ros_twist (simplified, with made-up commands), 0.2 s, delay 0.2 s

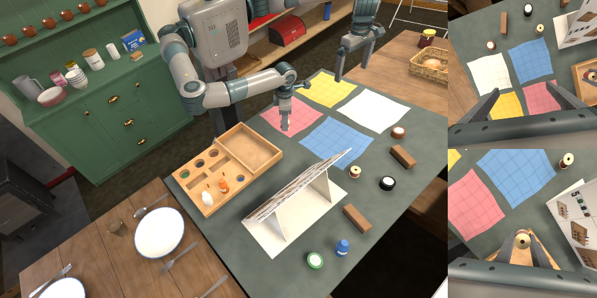R 570 19 189, 0 -1 -100, 82 -57 1, 38. L 609 320 334, 0 0 -100, 0 -100 0, 128. Base. Camera 1211 -452 985, -64 17 -75, 45 87 -19

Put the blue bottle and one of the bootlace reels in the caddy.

right_twist: {linear: {x: 0.002, y: -0.001, z: -0.001}, angular: {x: 0.00, y: 0.00, z: 0.00}}
right_gripper: {position: 0.035}
left_twist: {linear: {x: 0.003, y: -0.002, z: -0.001}, angular: {x: 0.00, y: 0.01, z: 0.00}}
left_gripper: {position: 0.128}
cmd_vel: {linear: {x: 0.138, y: -0.011}, angular: {z: -0.46}}
